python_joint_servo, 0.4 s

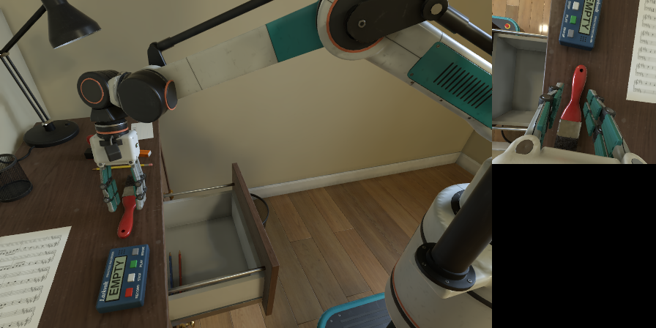R joints -63 64 113 15 95 71, 338 754 855, -26 3 -96, 13 99 0, 48. Torso joints 68. Camera -189 615 1317, 77 -22 -60, -27 -96 2
arm.servo_j([-1.105, 1.125, 1.979, 0.253, 1.653, 1.242])
arm.gripper.move(0.048)
torso.move(0.068)

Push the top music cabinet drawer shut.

arm.servo_j([-1.002, 0.946, 2.150, 0.365, 1.675, 1.217])
arm.gripper.move(0.033)
